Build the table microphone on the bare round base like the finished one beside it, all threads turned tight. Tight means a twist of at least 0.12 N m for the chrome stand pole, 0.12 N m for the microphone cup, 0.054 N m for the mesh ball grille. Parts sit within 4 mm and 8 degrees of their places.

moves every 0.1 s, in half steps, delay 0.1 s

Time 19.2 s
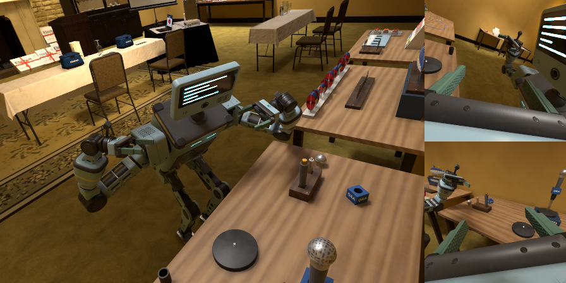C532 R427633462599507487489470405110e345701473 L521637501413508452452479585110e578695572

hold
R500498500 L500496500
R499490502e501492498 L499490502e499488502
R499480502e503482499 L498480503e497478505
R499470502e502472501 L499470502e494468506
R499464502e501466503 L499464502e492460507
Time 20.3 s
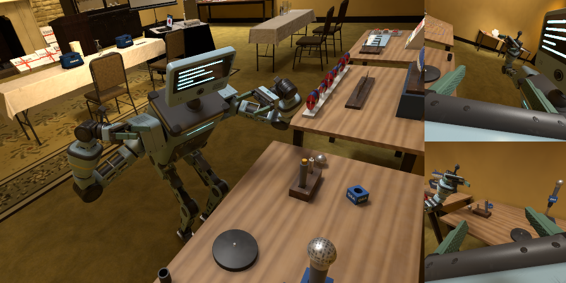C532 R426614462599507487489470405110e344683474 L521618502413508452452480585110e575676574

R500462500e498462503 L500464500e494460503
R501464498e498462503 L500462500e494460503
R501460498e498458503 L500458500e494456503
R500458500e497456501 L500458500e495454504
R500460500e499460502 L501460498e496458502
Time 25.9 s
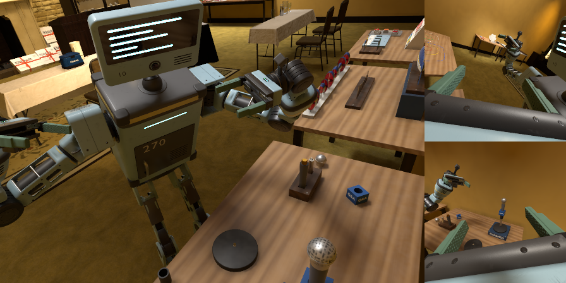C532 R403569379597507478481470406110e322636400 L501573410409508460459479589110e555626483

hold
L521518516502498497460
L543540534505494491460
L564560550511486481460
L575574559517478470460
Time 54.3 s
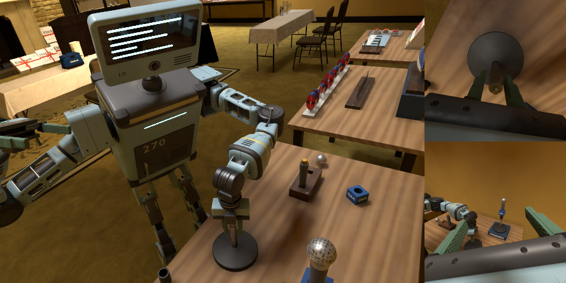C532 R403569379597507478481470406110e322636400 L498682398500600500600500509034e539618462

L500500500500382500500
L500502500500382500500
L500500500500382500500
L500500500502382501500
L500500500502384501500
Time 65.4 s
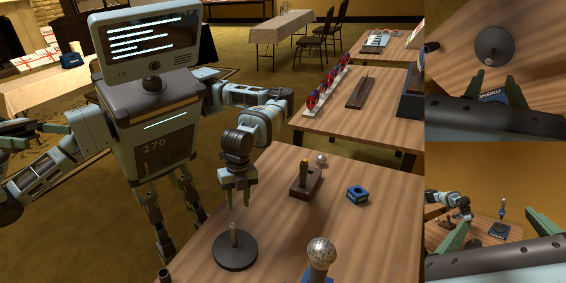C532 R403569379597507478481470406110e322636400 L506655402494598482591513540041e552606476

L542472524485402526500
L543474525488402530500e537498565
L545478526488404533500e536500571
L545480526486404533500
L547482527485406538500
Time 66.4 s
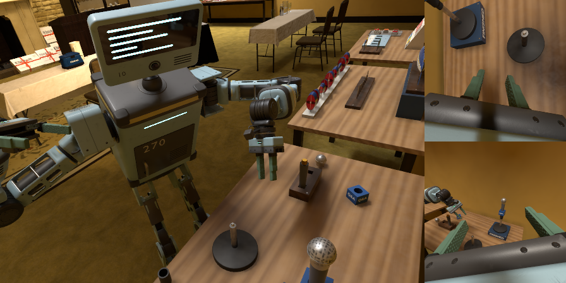C532 R403569379597507478481470406110e322636400 L531643416498582443429539559041e568611515

L552488530480418555500
L556488532477420556500
L554490531482432547500
L549494530488458533500
L536496523493480517500
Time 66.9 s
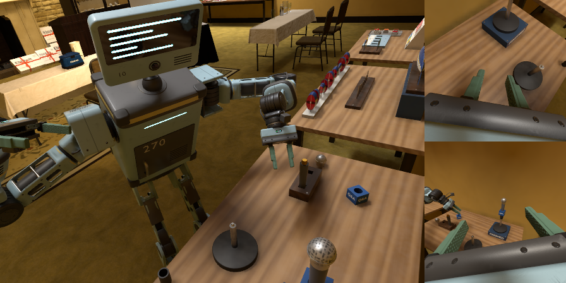C532 R403569379597507478481470406110e322636400 L546641425504572430400503497041e567614535

L518500513497492505500
hold
hold
hold
hold
R503502499
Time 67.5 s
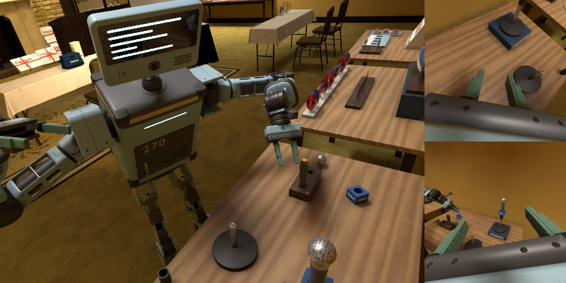C532 R403569379597507478481470406110e322636400 L548641426505571430400500493041e567614538

R506506497499498502500
R509508496500498504500e507500492
R510510494500498504500
R514514492500496504500
R518518492499496506500e509502492
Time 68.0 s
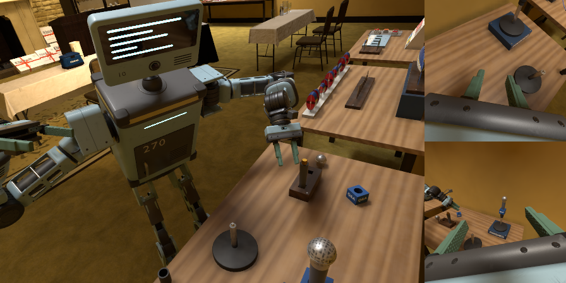C532 R406571377598510481484469406110e323636399 L548641426505571430400500493041e567614538

R521520491498496508500e514502487
R526522492497494510500e512500486
R528524491497492510500e512500486
R530528492496492511500e515500486
R533530491496492511500e518500485
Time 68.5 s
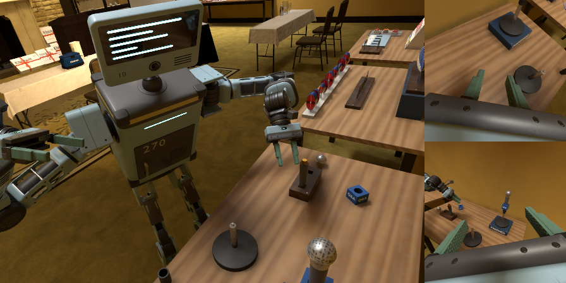C532 R413578375597519486493465406110e327636395 L548640426505571430400500493041e567614538

R536534493495490513500e518500485 L500500500
R540536495494488515500e519498483
R541538496494488515500e520496481
R543542497493488517500e523498481
R542544499490486517500e523496481
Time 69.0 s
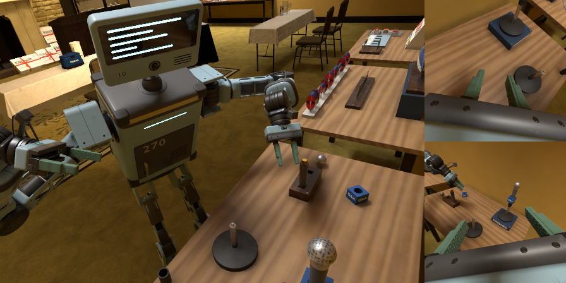C532 R424588374595532495509460409110e333635390 L548641426505571430400500493041e567614538

R543544501490484517500e523492481
R545548502492484518500e524492482
R545548505489484519500e525488480
R543552509488482521500e525488480
R541556509487482523500e525486480
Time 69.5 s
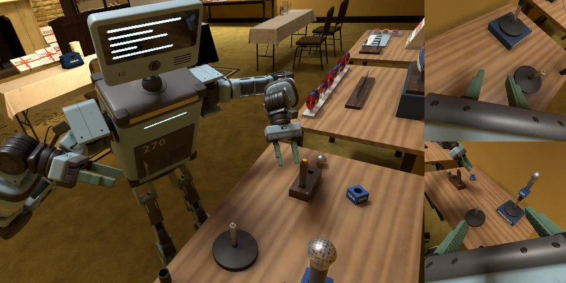C532 R438603375586551507534455417110e339633385 L548641426505571430400500493041e567614538

R538554510487482523500e524484482
R535556511487480523500e526484483
R532556509485480522500e523480483
R529558510484480523500e523480483
R524558511485480526500e526478483
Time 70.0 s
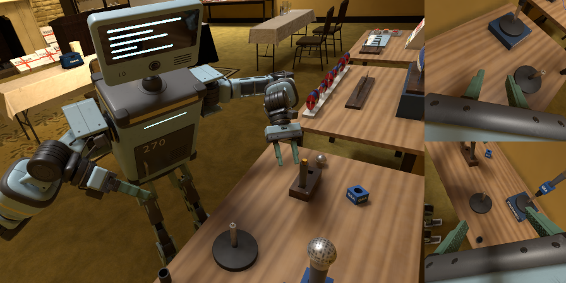C532 R446618378572568514556454431110e346628380 L548641426505571430400500493041e567614538

R519556511486480524500e522476485
R512558507486482524500e519478488
R509556505484482523500e520476489
R505554503484480523500e520474489
R500552500486482524500e518474489
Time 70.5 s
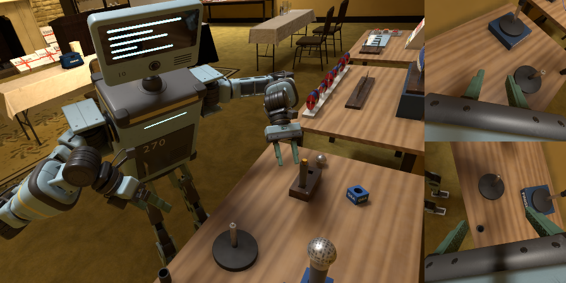C532 R450633380551584515578461450110e352621376 L548640426505571430400501493041e567614538

R497550498486484524500e519476490
R492546498487484523500e516474493
R487544495489484524500e513474494
R486540492489484524500e513476494
R484536491488486521500e512478495
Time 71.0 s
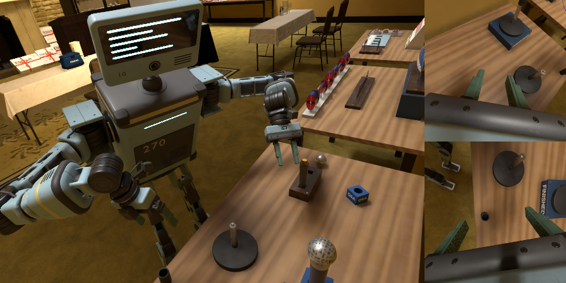C532 R447646379529595510591476467110e357615374 L548640426505571430400501493041e567614538

R483532490489488519500e506478497
R481530489492490518500e511480497
R481526489492490518500e511482497
R481522489493490517500e508482498
R483520490494492515500e505484499
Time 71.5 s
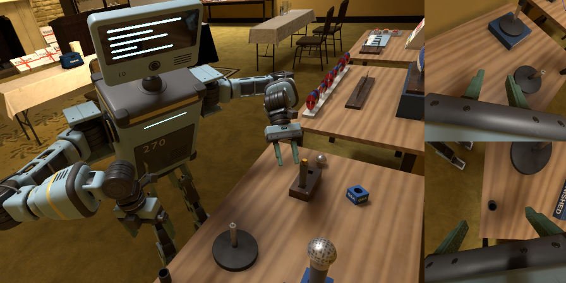C532 R441654375510599504598491480110e359609373 L548641426505571430400500493041e567614538

R483516490495494513500e503486499
R484512491496494511500e503488499
R488512493495496509500e503490499
R490508494497496505500e497492501
R493504496500498504500e500494500
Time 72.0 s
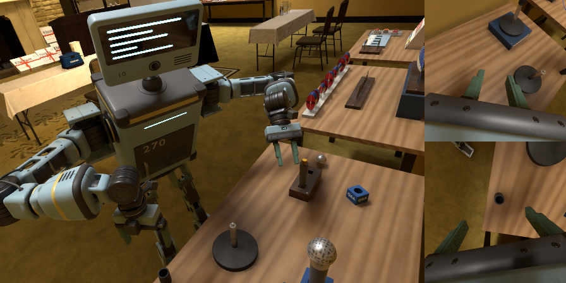C532 R438657374502600500599499484110e360606373 L548641426505571430400500493041e567614538

R495502497
R498502499499500502500
hold
hold
R510530499500482500500
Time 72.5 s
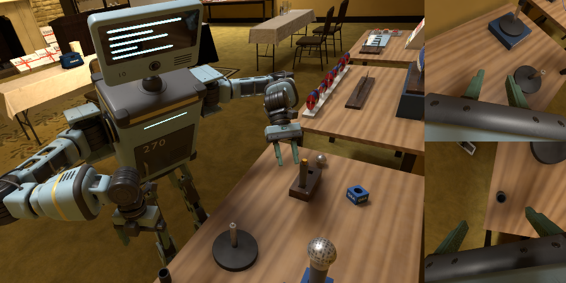C532 R437658373500600500599500484110e360606373 L548640426505571430400500493041e567614538

R521564496500464500460
R526592494500446500460
R525604496498434499460
R515590497498448499500e517534498
R507564499500470500500e512520500
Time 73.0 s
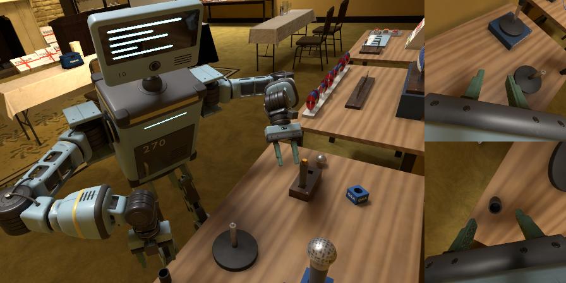C532 R443681372500600500595500530063e366616372 L548641426505571430400500493041e567614538

R503532499500486500500
R500510500
hold
hold
R498520499
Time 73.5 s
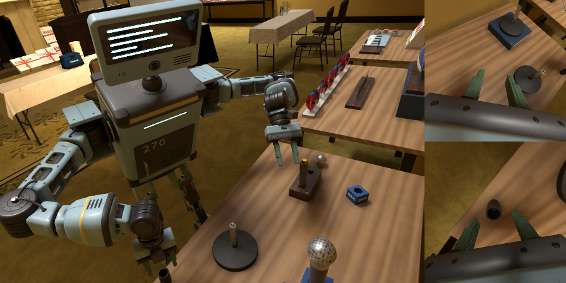C532 R443685372500600500593500536063e367617372 L548640426505571430400500493041e567614538

R497540498
R496548500
R498546499
R500540500
R500532500498500499494
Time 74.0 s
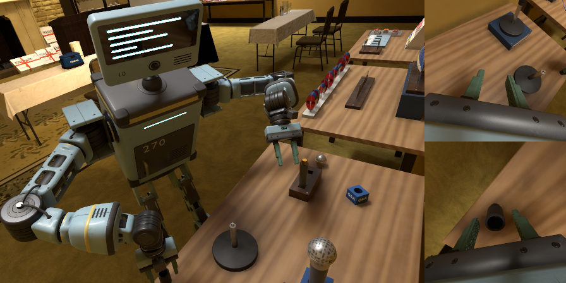C532 R443697372500600500593500536063e367622372 L548640426505571430400500493041e567614538

R500518500
R500506500500500500494
R500500500500500500494
R500500500500500500494
R500500500500500500494
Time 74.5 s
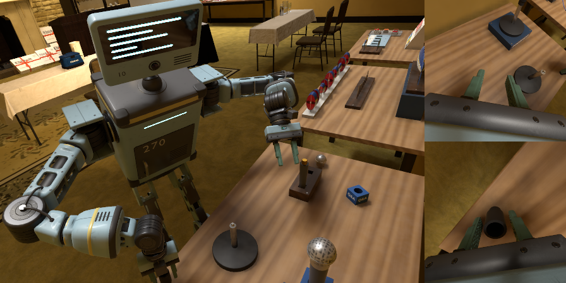C532 R443699372500600500593500536049e368624373 L548640426505571430400500493041e567614538

R500500500500500500494
R500500500500500500494
R500500500500500500494
R500500500500500500494
R500500500500500500494
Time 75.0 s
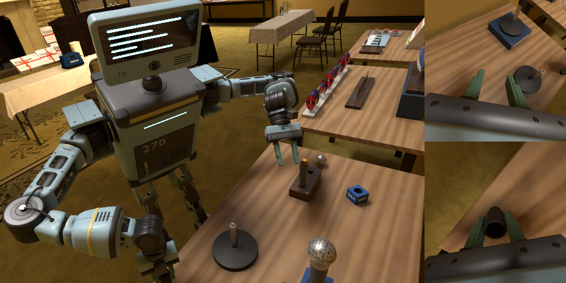C532 R443699372500600500593500536034e368624373 L548640426505571430400500493041e567614538

hold
R500494500500500500494
R502468501500498500500
R510436503500490500500
R531412515500472500500
R552400525500456500500e547452490
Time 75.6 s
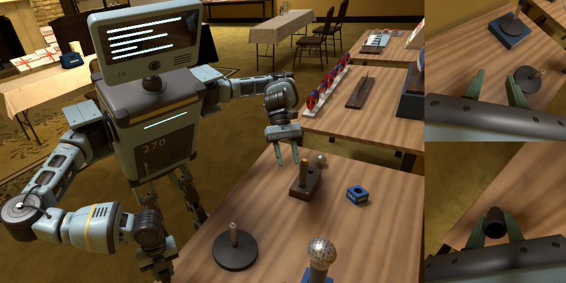C532 R444689373500600500591500542034e369619372 L548640426505571430400500493041e567614538

R571402533499448502500
R584412539501446503500
R594422542502446501500
R597428544500446500500
R601436546498446499500
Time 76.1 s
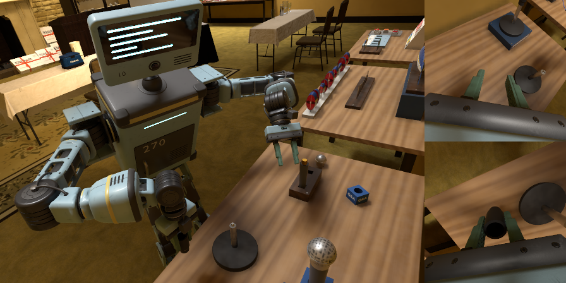C532 R466665383500600500559500580034e392608371 L548641426505571430400500493041e567614538

R606444549500448500500
R608458550500450500500
R602472547498456499500e603482542
R577496535499472497500e573492534
R548516520501486498500e544504523
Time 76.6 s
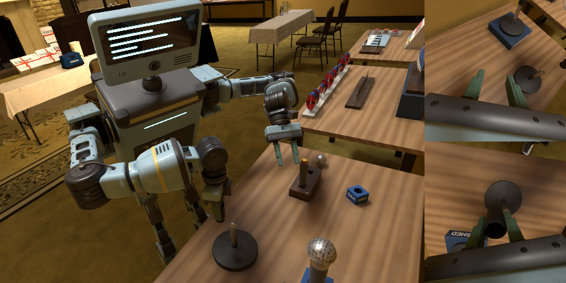C532 R494653396499600499518501598034e420602381 L548641426505571430400500493041e567614538

R521518507
hold
hold
hold
R499518502
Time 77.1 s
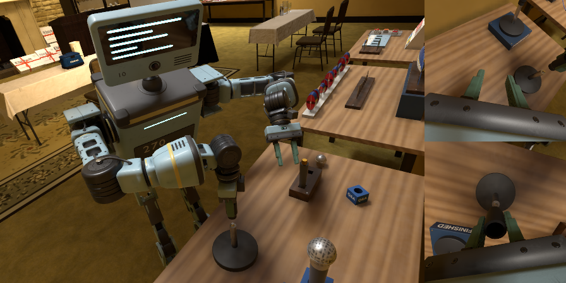C532 R498656397500600500514500599034e422603382 L548640426505571430400500493041e567614538

R498536503
R498540503
R500534500
R500528500
R500520500
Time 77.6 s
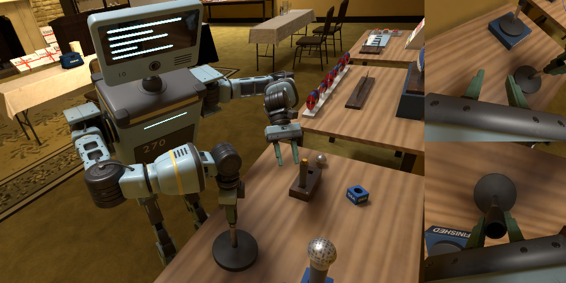C532 R498664398500600500514500599034e422608382 L548640426505571430400500493041e567614538

R500510500
hold
hold
R500506500500548500500
R500506500500596500500
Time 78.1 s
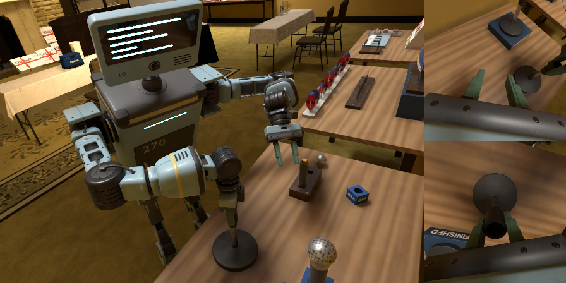C532 R498666398500600500538500593034e422609382 L548640426505571430400500493041e567614538

R500506500500614500500
R500506500500616500500
R500504500500616500500
R500504500502616501500
R500504500503616499500
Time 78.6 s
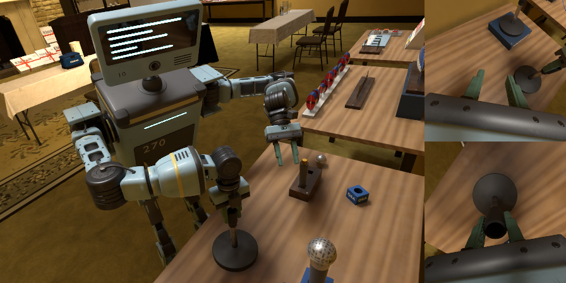C532 R498666398500600499600500510034e422609382 L548640426505571430400500493041e567614538

R500504500501616498500e500496500
R500504500501616498500
R500504500501616498500
R502504501501616498500
R502504501501616498500
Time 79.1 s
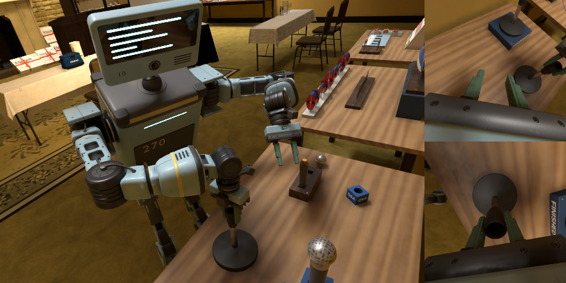C532 R498666398499600499563500422034e423608382 L548640426505571430400500493041e567614538

R500504500501616498500
R500504500501616498500
R502504501501616498500e497496498
R502504501499616497500
R500504500499614497500
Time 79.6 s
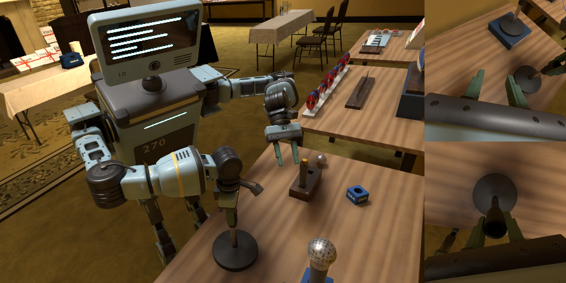C532 R498666398499600500460499408034e423608382 L548641426505571430400500493041e567614538

R500504500501614498500
R500504500501616498500
R500504500499616497500
R500504500499616497500
R500504500501616498500
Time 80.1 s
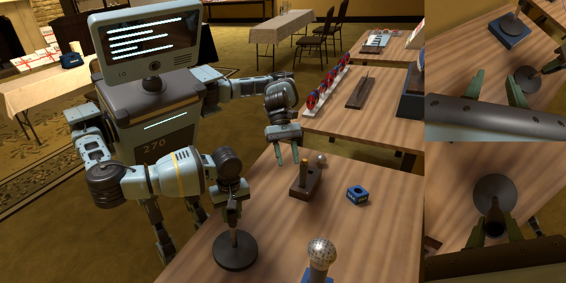C532 R498666398499600500400499493034e422608382 L548640426505571430400500493041e567614538

R500502500501616498500
R500502500501614498500e500492500
R500502500501614498500
R500502500498608499500
R500502500498568499500
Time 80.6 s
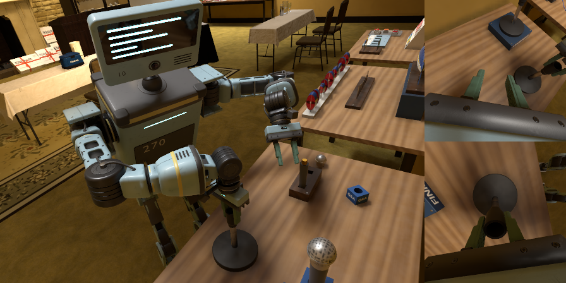C532 R498666398499600500446500584034e423606382 L548640426505571430400500493041e567614538

hold
hold
hold
R500502500500500500514
hold
hold
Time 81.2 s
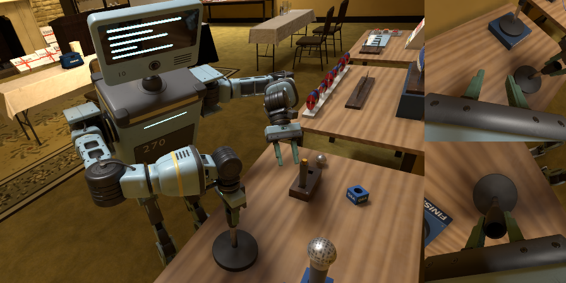C532 R498666398499600500455499589047e423607382 L548640426505571430400500493041e567614538

hold
R501500498498474499500
R501500498498428499500
R500500500500398500500
R500500500500390500500
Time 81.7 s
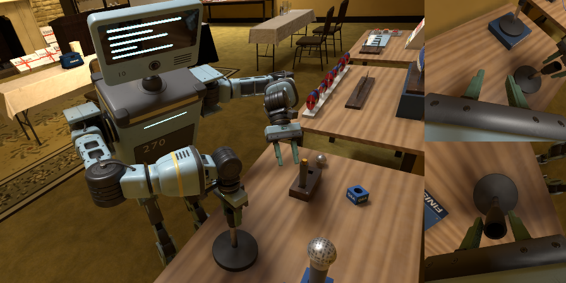C532 R498666398500600499426500568048e422607382 L548640426505571430400500493041e567614538

R500500500500388500500
R500500500500388500500
R500500500500388500500
R500500500498388499500
R500500500498390499500
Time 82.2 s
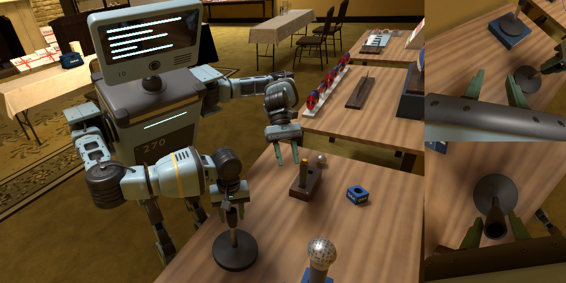C532 R498666398500600500405500469048e422608382 L548640426505571430400500493041e567614538

R500500500499390502500
R500500500499388502500
R500502500500388500500
R500502500500388500500
R500500500500388500500
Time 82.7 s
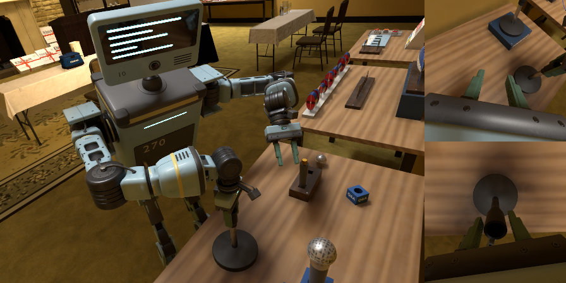C532 R498666398500600500480500402048e422609382 L548640426505571430400500493041e567614538

R500498500500388500500e500494500
R500500500498388499500
R500500500498388499500
R500500500500388500500
R500500500499388502500
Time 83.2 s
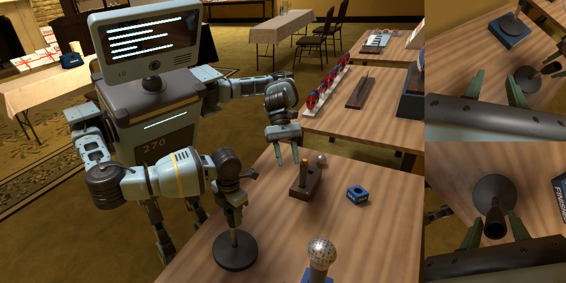C532 R498666398500600500576499436048e422609382 L548640426505571430400500493041e567614538

R500500500499388502500
R500500500500388500500
R500500500500388500500
R500500500500390500500
R500500500500388500500
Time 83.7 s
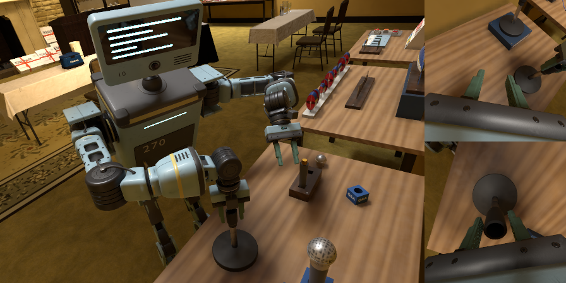C532 R498666398500600500593500536048e422609382 L548640426505571430400500493041e567614538

R500500500500388500500
R500500500498388499500
R500500500498388499500
R500500500499402502481
R500500500499446502500
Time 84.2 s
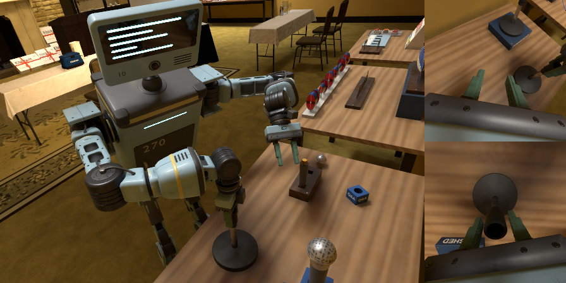C532 R498666398500600500516500599048e422610382 L548640426505571430400500493041e567614538

R502500501500484500500
R500500500
R500500500500514500500
R500500500500556500500e500492500
R500500500500594500500
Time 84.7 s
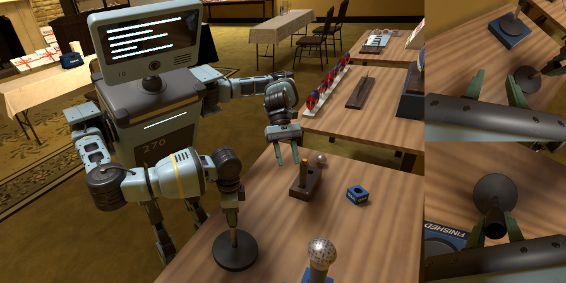C532 R498666398500600500511500599034e422609382 L548640426505571430400500493041e567614538

R500500500500610500500
R500500500501612498500
R500500500501612498500
R500500500501612498500
R500500500501612498500
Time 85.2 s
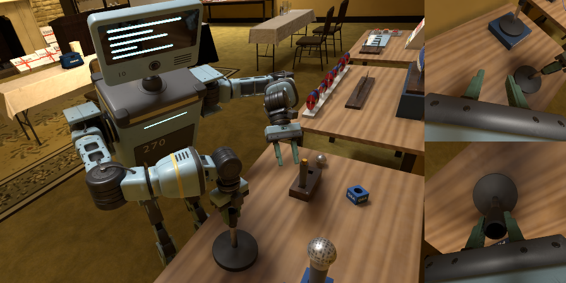C532 R498666398500600499591501542034e422609382 L548640426505571430400500493041e567614538

R500500500501612498500
R500500500501612498500
R502500501501612498500e498494499
R502500501501612498500
R500500500501612498500
